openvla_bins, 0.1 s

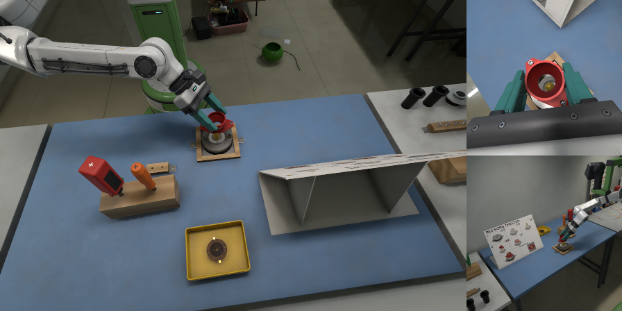R -48 -105 668, 63 61 48, -40 79 -47, 55. Base. Camera 638, -1 -52 -85

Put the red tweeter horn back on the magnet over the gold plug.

128 128 128 128 128 128 123 128 128 128
